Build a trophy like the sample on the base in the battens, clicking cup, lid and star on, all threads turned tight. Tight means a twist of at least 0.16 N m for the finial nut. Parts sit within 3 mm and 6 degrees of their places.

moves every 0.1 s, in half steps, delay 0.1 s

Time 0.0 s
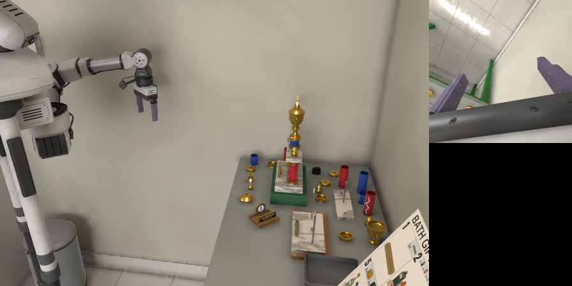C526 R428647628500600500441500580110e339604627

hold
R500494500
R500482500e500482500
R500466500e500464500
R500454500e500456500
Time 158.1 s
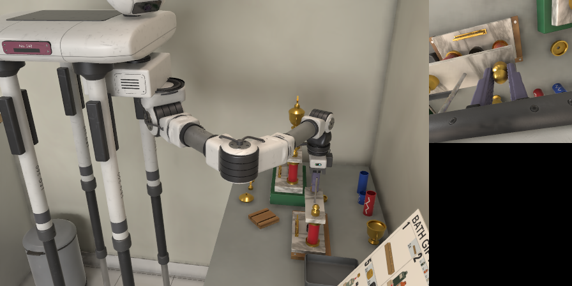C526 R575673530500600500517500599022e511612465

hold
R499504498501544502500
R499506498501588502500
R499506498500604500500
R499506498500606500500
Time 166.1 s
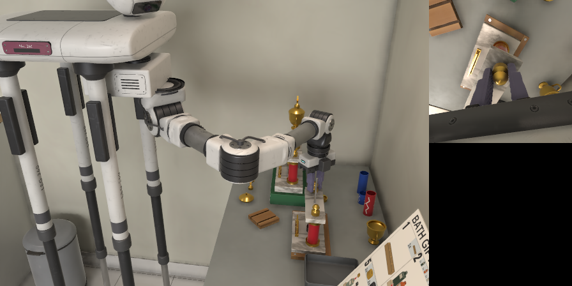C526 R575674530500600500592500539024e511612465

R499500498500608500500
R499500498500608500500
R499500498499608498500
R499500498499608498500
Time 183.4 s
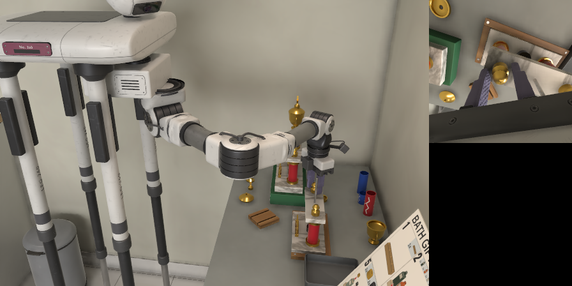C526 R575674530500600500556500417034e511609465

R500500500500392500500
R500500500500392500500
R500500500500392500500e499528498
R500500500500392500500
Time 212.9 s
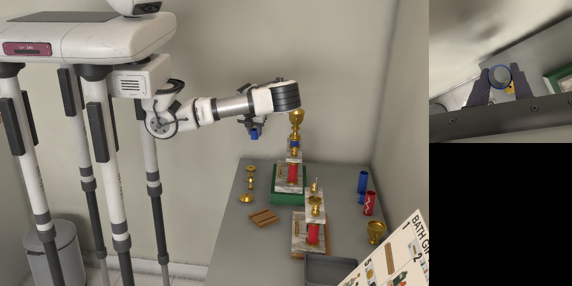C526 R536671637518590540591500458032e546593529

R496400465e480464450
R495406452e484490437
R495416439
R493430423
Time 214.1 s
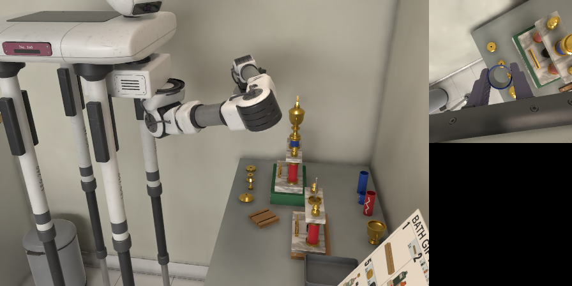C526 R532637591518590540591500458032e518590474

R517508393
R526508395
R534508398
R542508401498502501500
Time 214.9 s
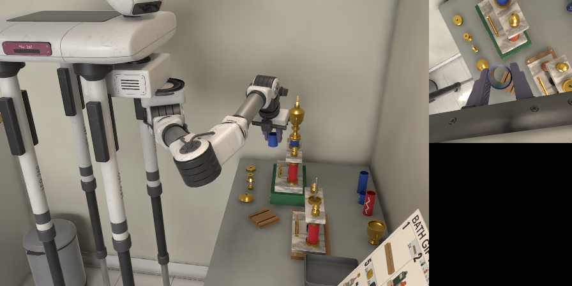C526 R545639550518590540591501458032e486607452

R568508416
R568508416
R569506418
R566510421
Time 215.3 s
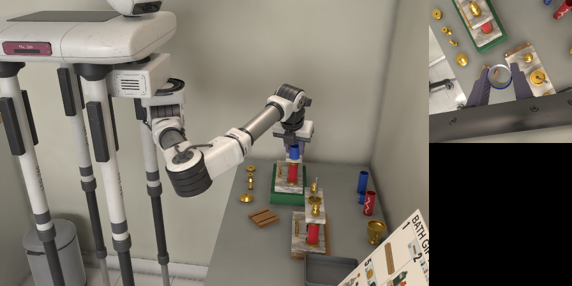C526 R560641531518590540591501458032e482611451

R557518431
R537522455
R517522479
hold
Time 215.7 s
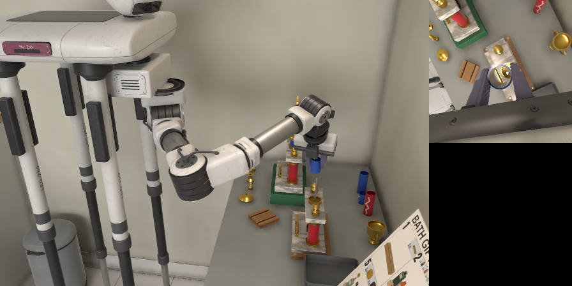C526 R572645516518590540591501457032e483615452

R500504500
hold
hold
R503510501500498500500
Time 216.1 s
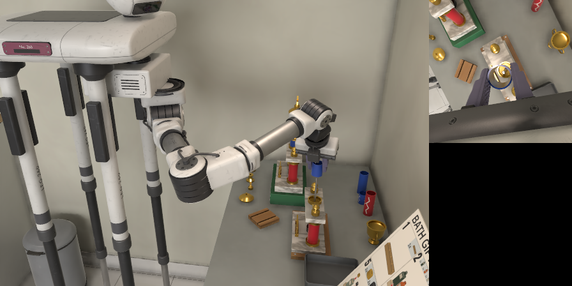C526 R572646516518590540590500457032e483615452

R505520502
R503524503
R501524502
R500534500
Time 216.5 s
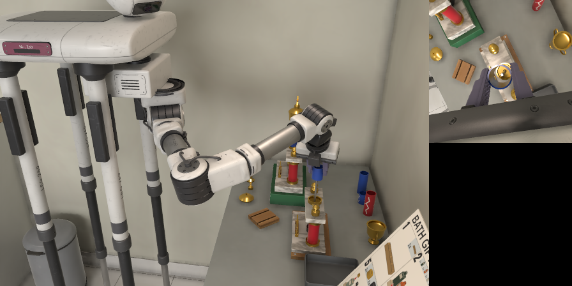C526 R573651516518590540591500458032e484617452

R499550498
R499560498
R500562500
R500550500
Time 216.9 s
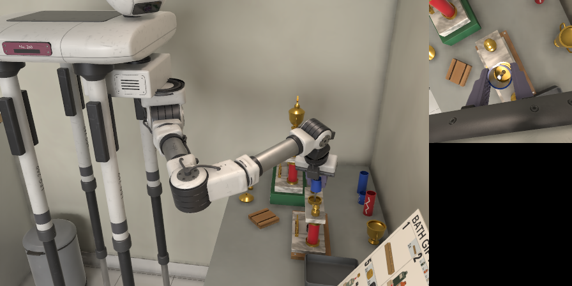C526 R573663516518590540591501458032e482624452

R500538500
R500528500497500499500
R500522500
R500512500500500500500e498512501
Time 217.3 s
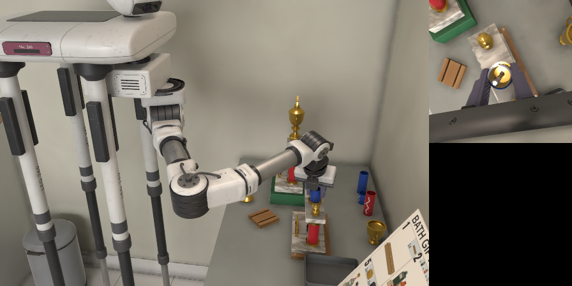C526 R573670516518590539591500458032e482627452

Re498510501
hold
hold
R500502500500500500511
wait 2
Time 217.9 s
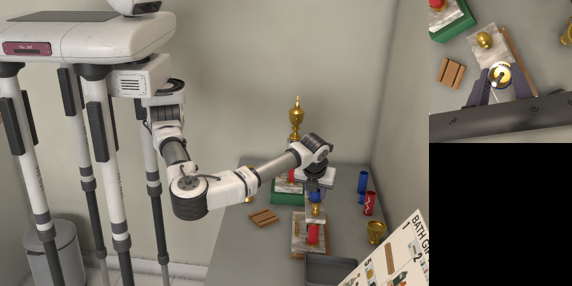C526 R573670516518590540591500458032e482628452

hold
R500500500
hold
R500494500
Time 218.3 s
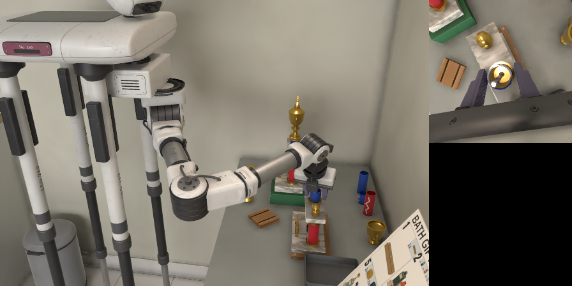C526 R573671516518590540591500458043e482628452

R500474500
R498450501
R498438505
R495442518
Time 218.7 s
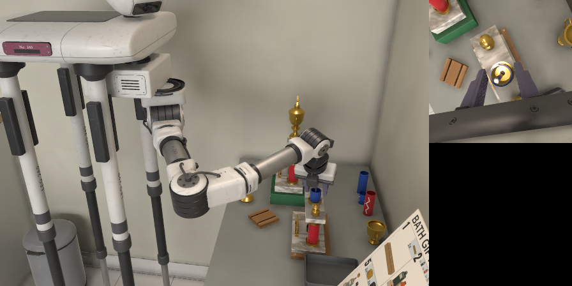C526 R573663516518590540591500458043e482623452

R484452548
R472464577500500500503
R466476593
R464486598500500500504
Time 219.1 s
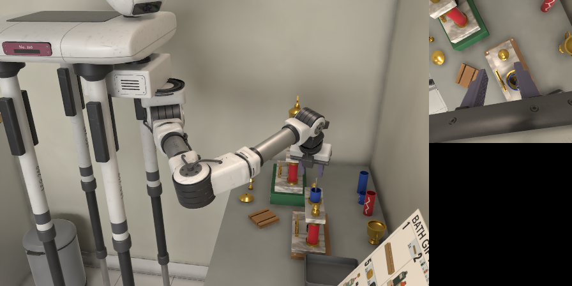C526 R568654528519590539591500458043e487618453

R462492599
R462492599
R464492598
R464492598
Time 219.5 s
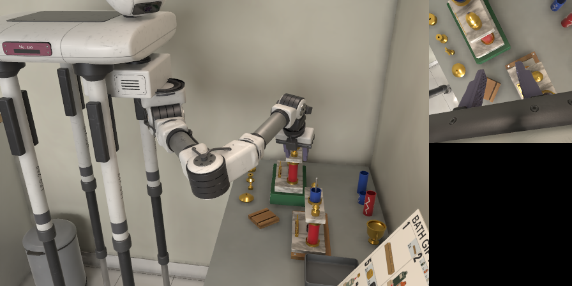C526 R560651550519590539591500458047e497613457

R462492599e565484535
R464490598502500499504
R464492598
R464492598501500502505
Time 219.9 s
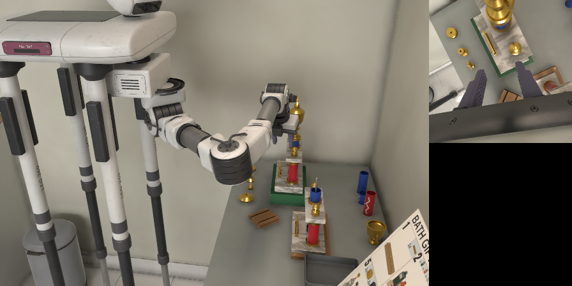C526 R553650569519590539591500458047e508610463

R462490599
R462490599
R464492598
R464492598502500499503
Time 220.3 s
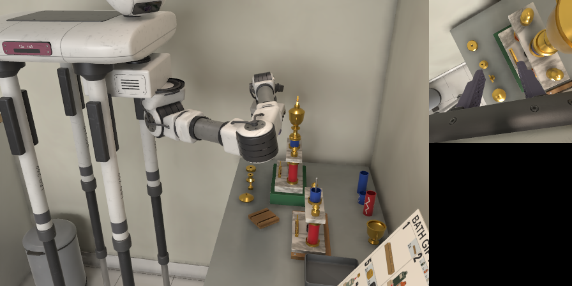C526 R545648591518590539591500458052e525603478

R464494598
R463500597
R465520591
R469544583
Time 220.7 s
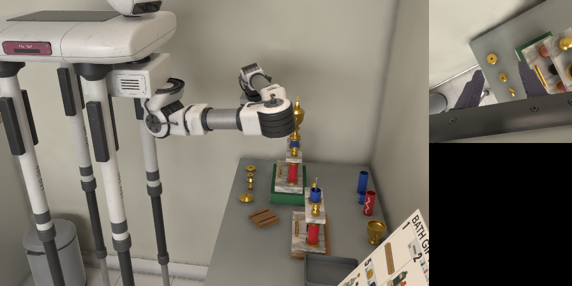C526 R536648615518590539591500458055e541597505

R477570562
R485588541
R491600519
R496604506
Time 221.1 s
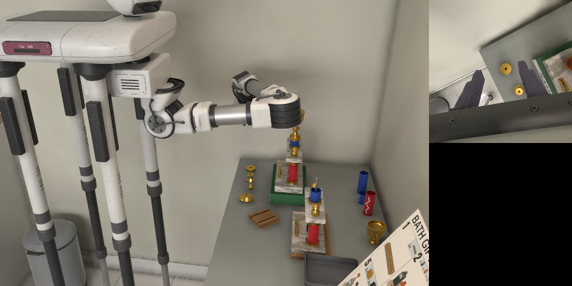C526 R532664628518590539591500458055e546604518

R500606500
R501604497
R499600498
R499590498
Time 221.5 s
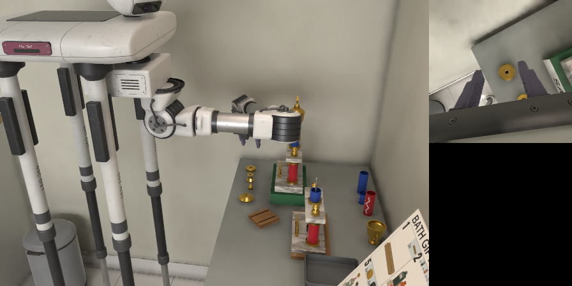C526 R532687628518590540591500458055e546618519

R499566498
R500538500
R500516500
hold
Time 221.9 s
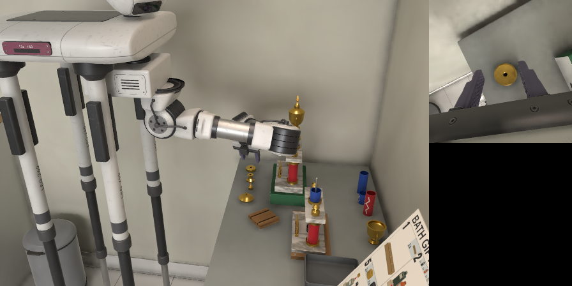C526 R531699628518590540591500458055e546624520

hold
hold
R502520495499498498500
R505538491
R504538494
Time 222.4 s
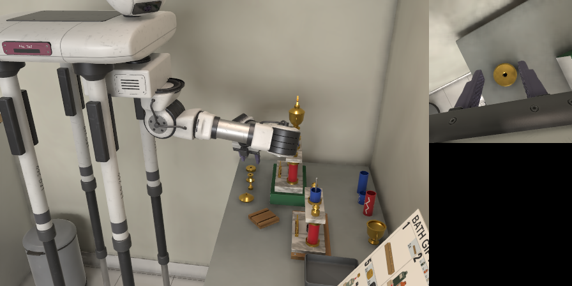C526 R532703627519590540591499458055e545627519

R501526497
R500512500
R500504500
hold
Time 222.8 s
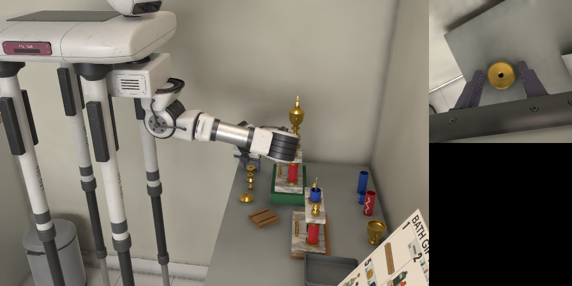C526 R532707627519590540591499458055e545629519

R500500500500500500481
hold
hold
hold
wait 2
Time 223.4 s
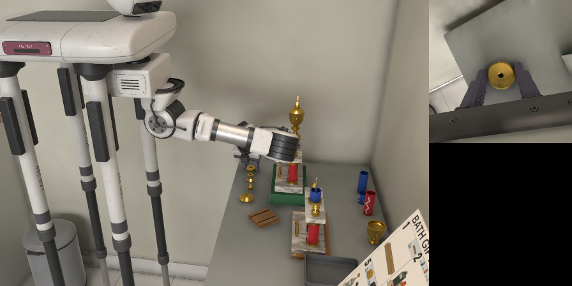C526 R532707627519590540591499458042e545629519

R500496500
R500476500
R500450500
R501422497e507444495
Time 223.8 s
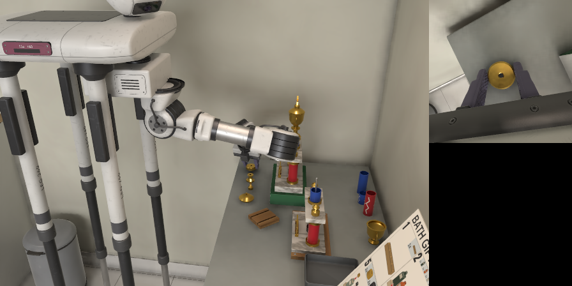C526 R532702627519590540591499458041e545626519

R502402495
R503394492
R503394492
R505396487
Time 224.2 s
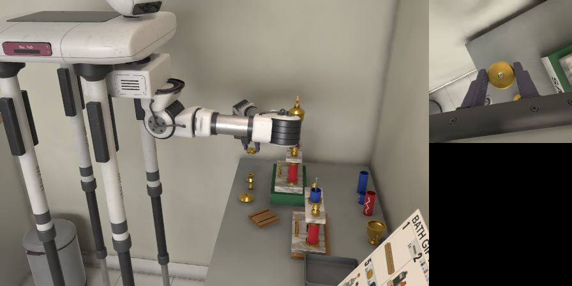C526 R533679625519590540591499458041e546612515

R508396483
R510398478
R512400473
R515402465
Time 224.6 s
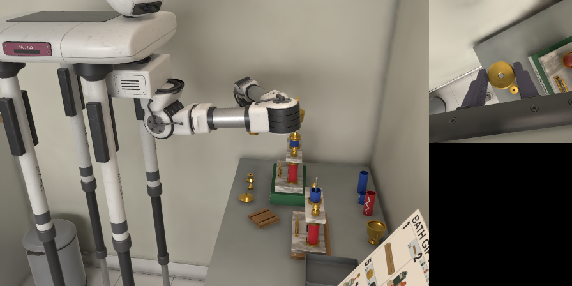C526 R535657620519590540591499459041e542599508

R518406457
R523412448
R527418441
R529426431
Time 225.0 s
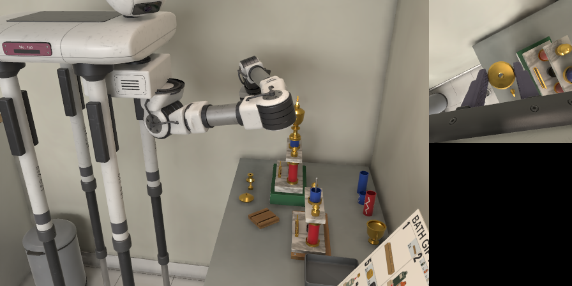C526 R539637609519590540591500459041e535592495

R532438423
R538452416
R540464411
R542476406
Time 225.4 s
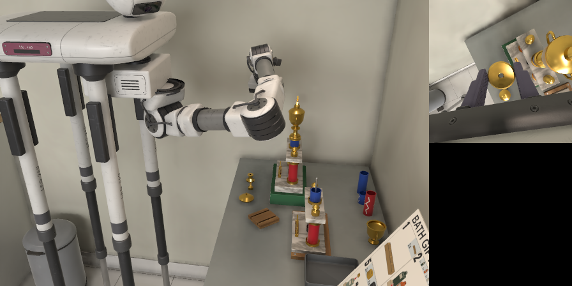C526 R547625591519590540591500459041e524593480

R540488402
R540496402e447538444
R542502401498502501500e451542452
R543504403
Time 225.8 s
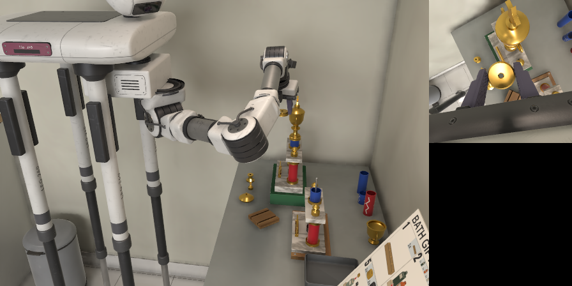C526 R556624569518590540591500458041e512602467

R543504403
R540504402
R540506402
R541512404
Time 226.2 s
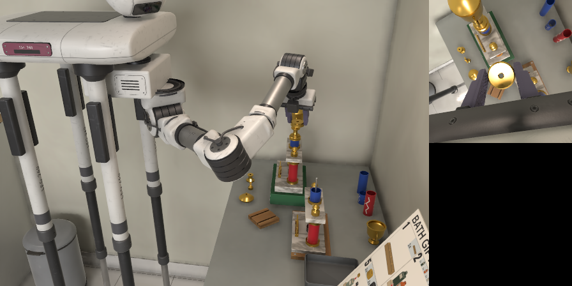C526 R565625547518590540591500458041e502608459

R539522405
R537542414
R532562427
R522578449
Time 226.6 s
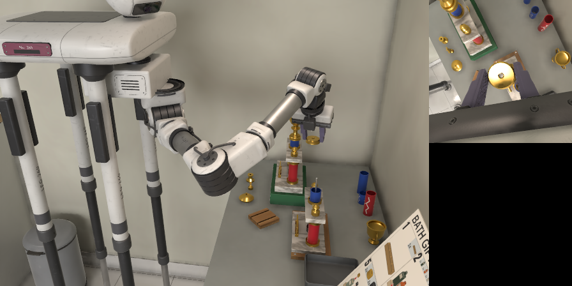C526 R572632530518590540591500458041e496614456

R513584470
R507566486
R500540496
R499518498
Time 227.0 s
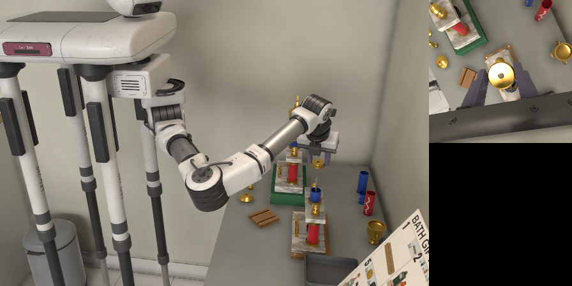C526 R575648524519590540591500458041e491624455

hold
hold
hold
R493500479
R489504459
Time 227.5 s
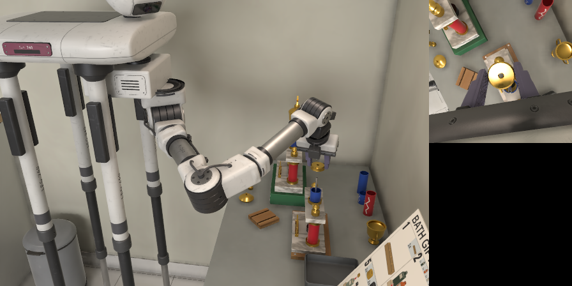C526 R575648524519590540591500458041e491625455

R491510460
R494516472
R498518486
R498520496
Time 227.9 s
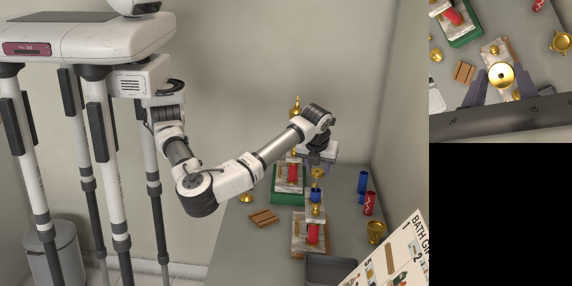C526 R573651516519590540591500458041e485627453

R500530500
R500540500
R500544500
R500542500
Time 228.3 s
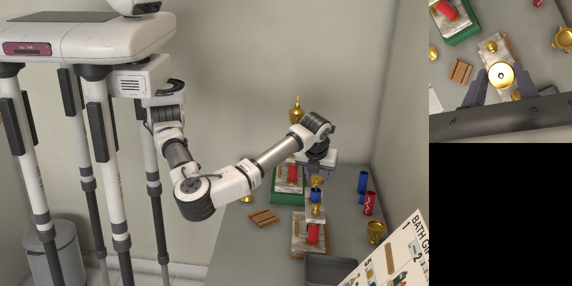C526 R573658516519590540591500458041e484631454

R500532500e496528506
R498524501e498520505
R500514500
hold
